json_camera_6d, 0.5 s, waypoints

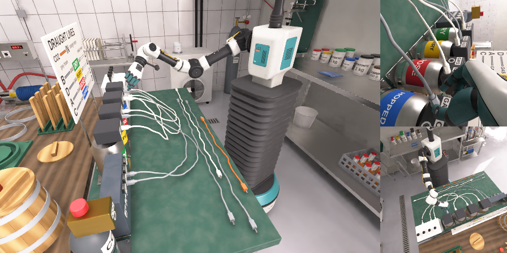R -343 -222 1078, -64 73 26, 28 53 -80, 15, tips 15 26 124, 15 68 126, 6 44 72, -10 41 65, -22 39 59. Base. Camera 1444, -1 -83 -56
{"arm": {"position": [-0.343, -0.222, 1.078], "rotation": [0.717, 0.434, 0.546, 0.284, 0.534, -0.797], "gripper": 0.015, "thumb": [0.015, 0.026, 0.124], "index": [0.015, 0.068, 0.126], "middle": [0.006, 0.044, 0.072], "ring": [-0.010, 0.041, 0.065], "little": [-0.022, 0.039, 0.059]}, "base": [0.000, 0.000, 0.000]}

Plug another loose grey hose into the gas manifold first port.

{"arm": {"position": [-0.281, -0.251, 1.077], "rotation": [0.809, 0.446, 0.382, 0.151, 0.470, -0.870], "gripper": 0.015, "thumb": [0.015, 0.026, 0.124], "index": [0.015, 0.067, 0.125], "middle": [0.006, 0.044, 0.073], "ring": [-0.010, 0.041, 0.064], "little": [-0.021, 0.039, 0.059]}, "base": [0.000, 0.000, 0.000]}
